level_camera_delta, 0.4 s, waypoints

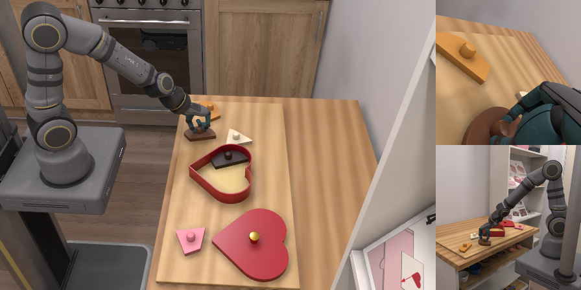R -57 823 936, 0 100 0, 97 0 22, 7, tips 13 25 104, 13 54 105, 5 36 59. Base. Camera 860, 0 69 73, 100 0 0

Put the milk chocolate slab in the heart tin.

R501471498500501500493t500509497i501492497m500500496 B500500500
